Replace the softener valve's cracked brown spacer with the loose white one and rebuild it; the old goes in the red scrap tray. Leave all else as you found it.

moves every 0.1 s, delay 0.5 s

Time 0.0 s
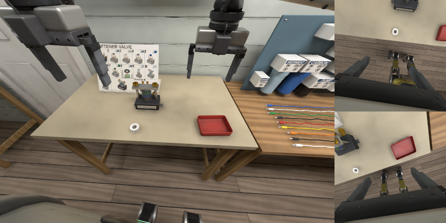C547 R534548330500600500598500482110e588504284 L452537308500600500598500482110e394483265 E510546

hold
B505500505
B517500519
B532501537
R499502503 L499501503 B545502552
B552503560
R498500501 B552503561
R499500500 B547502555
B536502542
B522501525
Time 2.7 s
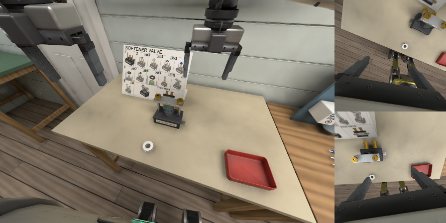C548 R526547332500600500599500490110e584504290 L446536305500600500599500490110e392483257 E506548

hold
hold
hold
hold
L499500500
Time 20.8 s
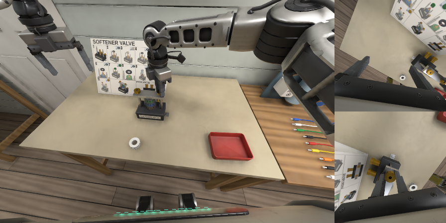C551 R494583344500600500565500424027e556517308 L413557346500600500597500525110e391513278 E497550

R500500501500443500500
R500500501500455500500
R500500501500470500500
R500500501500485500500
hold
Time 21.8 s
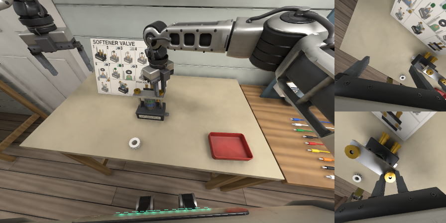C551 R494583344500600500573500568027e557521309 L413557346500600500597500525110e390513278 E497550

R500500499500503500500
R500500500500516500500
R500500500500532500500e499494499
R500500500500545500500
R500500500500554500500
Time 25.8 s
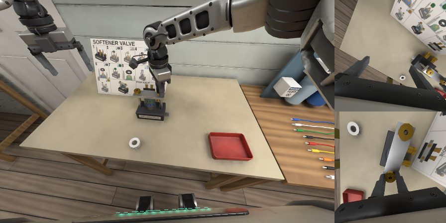C551 R494583344500600500442500581027e550505305 L413557346500600500597500525110e390513278 E497550

R500500501500441500500
R500500501500441500500
R500499501500441500500
R500499501500441500500
R500499501500441500500
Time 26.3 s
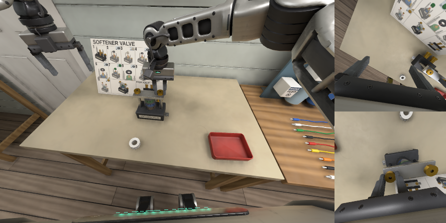C551 R494583344500600500401500484027e553509307 L413557346500600500597500525110e390513278 E497550

R500499501500441500500
R500499501500441500500
R500499501500440500500
R500499501500440500500e502503500
R500499501500441500500
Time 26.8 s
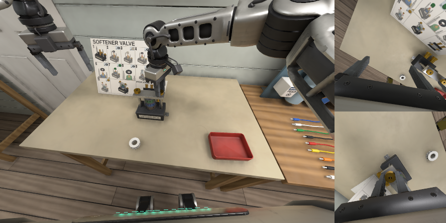C551 R494583344500600500472500404027e555514308 L413557346500600500597500525110e391513278 E497550

R500499501500441500500
R500499501500441500500
R500499501500441500500
R500499501500441500500
R500499501500442500500
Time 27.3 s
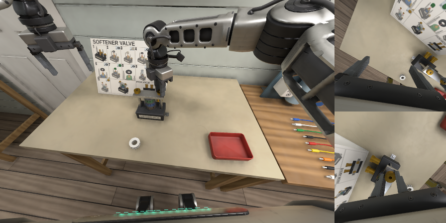C551 R494582344500600500574500433027e556517308 L413557346500600500597500525110e391513278 E497550

R500499501500450500500e500500500
R500499501500461500500
R500499501500477500500
hold
hold
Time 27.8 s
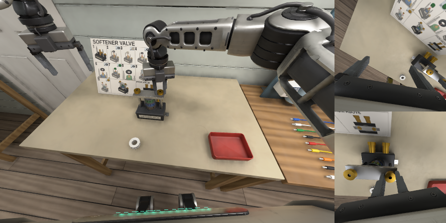C551 R494582344500600500593500537027e557520309 L413557346500600500597500525110e391513278 E497550

hold
R501499501500500500511
hold
R500500500
hold
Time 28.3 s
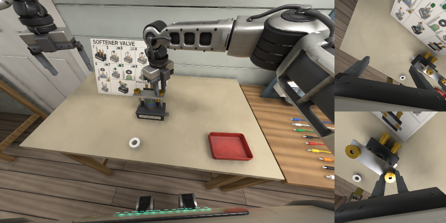C551 R494582344500600500573500569027e557520309 L413557346500600500597500525110e391513278 E497550

R499501499500509500500
R500500499500524500500
R500500500500539500500
R500500500500551500500
R500500500500557500500
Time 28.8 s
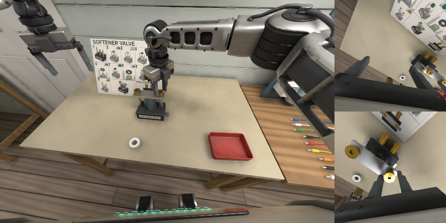C551 R494582344500600500573500569038e557520309 L413557346500600500597500525110e391513278 E497550

R500500500500559500500e498493499
R500500500500559500500
R500500500500559500500
R500500500500559500500
R500500500500559500500
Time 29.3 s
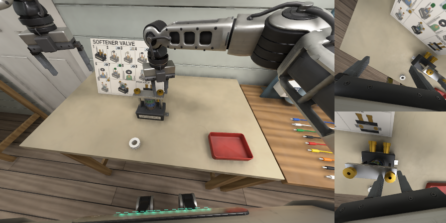C551 R494582344500600500600500499038e556519309 L413557346500600500597500525110e391513278 E497550

R500500500500559500500
R500500500500560500500e498491498
R500500500501560500500
R499499500500559500500
R500500500500559500500
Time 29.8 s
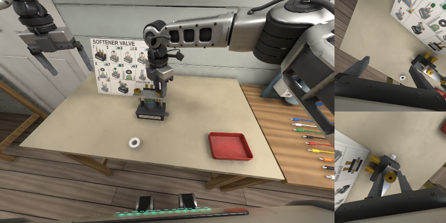C551 R494582344500600500543500410038e555516308 L413557346500600500597500525110e391513278 E497550

R500500500500559500500
R500500499500559500500
R500500500500559500500
R500500500500559500500e495489497
R500500500500559500500
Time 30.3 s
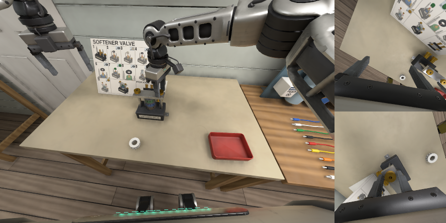C551 R494582344500600500437500422038e554512307 L413557346500600500597500525110e391513278 E497550

R500499500500559499500
R500500500500559500500
R500500500500559500500
R500500499500559500500
R500500500500554500500
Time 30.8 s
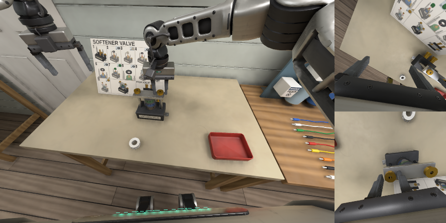C551 R494583344500600500403500523038e552508306 L413557346500600500597500525110e391513278 E497550

R500500500500546500500
R500500500500531500462
R500500500500514500500
hold
hold
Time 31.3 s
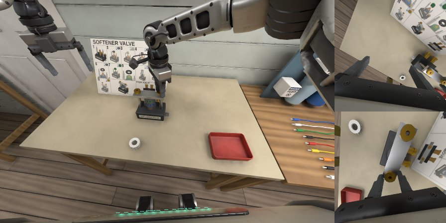C551 R494583344500600500475500597038e550503304 L413558346500600500597500525110e391514278 E497550

R500500500500491500500
R500500500500476500500
R500500500500461500500
R500500500500449500500
R500500500500443500500
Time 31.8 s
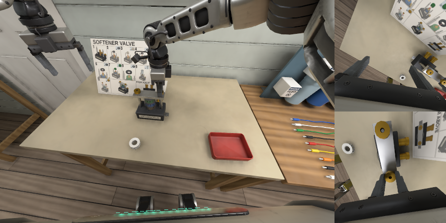C551 R494582344500600500504500600027e549502304 L413558346500600500597500525110e390513278 E497550

R500500500500441500500e502507503
R500500500500441500500
R500500500500441500500
R500500500500441500500
R500500500500441500500
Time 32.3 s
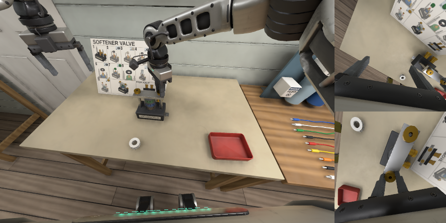C551 R494582344500600500433500575027e551506305 L413558346500600500597500525110e390513278 E497550

R500500500500441500500
R500500500500441500500
R500500500500441500500
R501500500500440500500
R501500500500440500500e502504501
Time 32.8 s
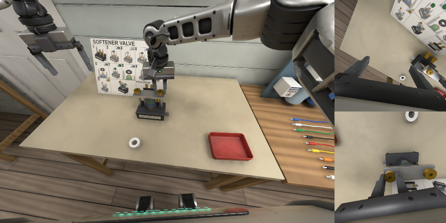C551 R494582344500600500404500473027e554510307 L413557346500600500597500525110e391513278 E497550

R501500500500441500500
R501500501500441500500
R501500501500441500500
R501500501500441500500
R501500501500441500500
